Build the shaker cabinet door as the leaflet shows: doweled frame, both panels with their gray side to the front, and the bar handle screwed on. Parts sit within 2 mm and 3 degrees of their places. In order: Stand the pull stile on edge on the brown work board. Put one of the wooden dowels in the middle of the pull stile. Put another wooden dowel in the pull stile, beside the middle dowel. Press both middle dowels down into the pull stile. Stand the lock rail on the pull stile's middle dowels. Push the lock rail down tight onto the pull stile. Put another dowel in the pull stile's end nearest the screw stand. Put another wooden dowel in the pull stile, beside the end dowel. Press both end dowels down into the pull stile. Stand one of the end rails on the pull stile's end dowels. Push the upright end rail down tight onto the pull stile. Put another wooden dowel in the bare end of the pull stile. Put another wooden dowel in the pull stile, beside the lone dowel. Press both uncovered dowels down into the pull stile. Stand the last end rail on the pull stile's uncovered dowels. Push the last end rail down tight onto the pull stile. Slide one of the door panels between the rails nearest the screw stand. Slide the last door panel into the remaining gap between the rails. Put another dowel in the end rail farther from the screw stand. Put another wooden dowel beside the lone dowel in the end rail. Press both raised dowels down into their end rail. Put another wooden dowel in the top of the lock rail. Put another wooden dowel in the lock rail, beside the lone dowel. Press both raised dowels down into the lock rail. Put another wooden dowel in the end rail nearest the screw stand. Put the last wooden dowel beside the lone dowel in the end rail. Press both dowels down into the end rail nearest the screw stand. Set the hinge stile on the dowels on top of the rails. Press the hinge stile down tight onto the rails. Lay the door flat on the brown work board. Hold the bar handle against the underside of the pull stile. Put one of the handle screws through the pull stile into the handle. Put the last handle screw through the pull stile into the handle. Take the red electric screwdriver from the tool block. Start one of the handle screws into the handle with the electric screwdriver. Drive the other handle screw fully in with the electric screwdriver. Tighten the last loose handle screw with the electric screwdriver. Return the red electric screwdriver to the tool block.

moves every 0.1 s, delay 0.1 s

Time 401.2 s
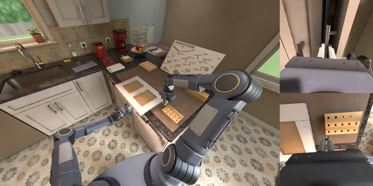C544 R547645367501600497562497421006e573548306 L490674385581499558499400500011e395637301 E481545

R446497507
R445499506501500500500
R445501505502501500500
R445503505502501500500e475512526
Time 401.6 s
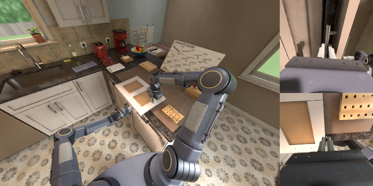C544 R524644371501600497562497422006e565551316 L490674385581499558499400500011e395637301 E481545

R447505504502502500500e474514525
R452508503502502501500
R459511502502502501500
R476514501
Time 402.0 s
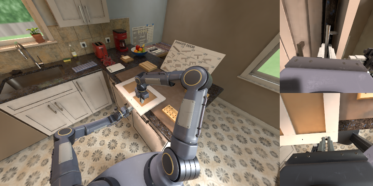C544 R502647374501600499560498420006e555555326 L490674385581499558499400500011e395637301 E481545

R490515499
R499510499
hold
hold
